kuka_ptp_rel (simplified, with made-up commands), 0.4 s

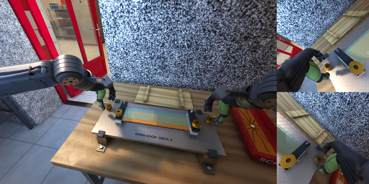R joints 134 58 -122 125 80 -63 61, 445 -208 105, 0 0 -100, 99 15 0, 48, tips 15 16 125, 24 79 126, 6 78 125, -10 41 66, -22 39 60. L joints 118 63 -103 125 78 -71 56, 443 217 103, -1 0 -100, -99 16 1, 49, tips 15 -15 125, 24 -78 126, 6 -79 125, -10 -40 66, -21 -39 59. Torso joints 297. Base. Camera 107 16 431, 79 15 -59, 18 -98 0

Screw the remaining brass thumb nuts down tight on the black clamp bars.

R: PTP_REL {A1 -1.62, A2 0.52, A3 -0.64, A4 0.87, A5 -2.54, A6 0.87, A7 1.20}
R: GRIP(41.1)
R: SET_thumb({thumb_x 0.2, thumb_y 7.6, thumb_z -0.3})
R: SET_index({index_x 0.0, index_y -7.4, index_z 0.0})
R: SET_middle({middle_x 0.0, middle_y -6.9, middle_z 0.0})
L: PTP_REL {A1 -1.61, A2 0.13, A3 -0.60, A4 0.86, A5 -2.19, A6 1.00, A7 1.22}
L: GRIP(40.7)
L: SET_thumb({thumb_x -0.7, thumb_y -7.0, thumb_z 0.0})
L: SET_index({index_x 0.0, index_y 8.2, index_z 0.0})
L: SET_middle({middle_x -0.3, middle_y 7.6, middle_z 0.1})
